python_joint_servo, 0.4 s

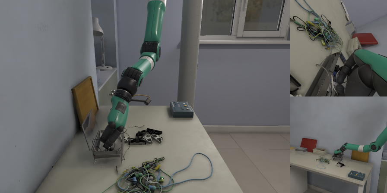R joints -78 25 60 -19 -39 -15, 295 709 36, 49 9 -86, -5 100 7, 0, tips 24 44 133, 28 67 135, 9 56 78. Camera 151 1291 405, 1 -95 -31, -100 -1 0
arm.servo_j([-1.353, 0.445, 1.051, -0.340, -0.679, -0.259])
arm.gripper.move(0.000)
arm.move_thumb(0.024, 0.044, 0.133)
arm.move_index(0.028, 0.067, 0.135)
arm.move_middle(0.009, 0.056, 0.078)

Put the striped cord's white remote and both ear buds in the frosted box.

arm.gripper.move(0.003)
arm.move_thumb(0.024, 0.041, 0.133)
arm.move_index(0.027, 0.076, 0.135)
arm.move_middle(0.009, 0.054, 0.088)
